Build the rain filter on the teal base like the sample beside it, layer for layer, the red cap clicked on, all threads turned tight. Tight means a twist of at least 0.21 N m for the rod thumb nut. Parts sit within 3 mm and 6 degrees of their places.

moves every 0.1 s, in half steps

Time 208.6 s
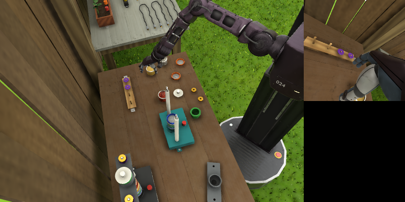C556 R465740464500600500403500525073t513496604i520582606m505582605r492534555l482533550e533647469

R505552598502516500500
R503552596502516500500
R501548586502512500500
R501542562502508500500
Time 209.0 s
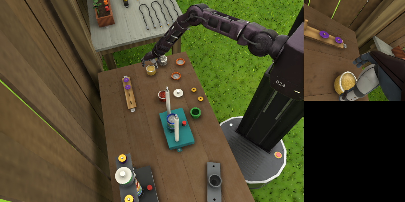C556 R465750482500600500406500534073t513496604i520582606m505582605r492534555l482533550e531656467

R500532536502506500500
R500518514
hold
hold
hold
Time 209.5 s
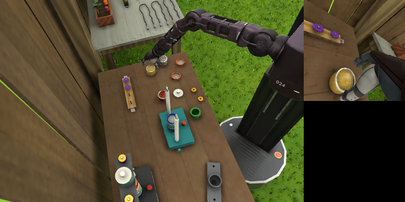C556 R465755487500600501407500536073t513496604i520582606m505582605r492534555l482533550e530661465

hold
R502518496
R502538498
R504538498
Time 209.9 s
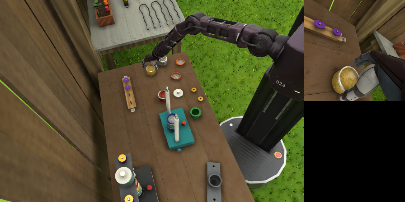C556 R465758487500600500407500536073t513496604i520582606m505582605r492534555l482533550e529665464

R506524498500502502500
R506512498
R504504500500500502500
hold
